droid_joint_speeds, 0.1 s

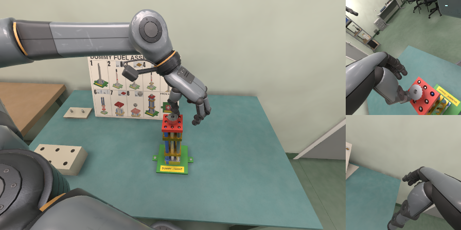R joints 7 126 22 112 132 -60 29, 504 -257 430, -5 26 -97, 99 17 0, 96, tips 17 -13 122, 29 106 123, 6 107 125, -18 107 121. L joints 88 91 -81 122 -47 58 129, 395 98 258, 0 0 -100, -1 100 0, 40, tips 13 -17 124, 26 -73 125, 6 -73 124, -13 -41 66. Torso joints 569. Base. Head 22 47. Camera 125 30 563, 63 25 -74, 38 -93 0

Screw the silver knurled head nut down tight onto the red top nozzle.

[0.00, 0.02, 0.02, 0.01, 0.01, 0.00, 0.02, 0.00, 0.000, 0.000, 0.000, 0.000, 0.000, 0.000, 0.000, 0.000, 0.000, 0.000, 0.000, 0.000, -0.03, 0.34, 0.06, 0.38, -0.01, -0.13, 0.18, 0.64, 0.000, 0.000, 0.000, 0.000, 0.000, 0.000, 0.000, 0.000, 0.000, 0.000, 0.000, 0.000, 0.000, 0.002, 0.000, -0.01, 0.00, 0.00]
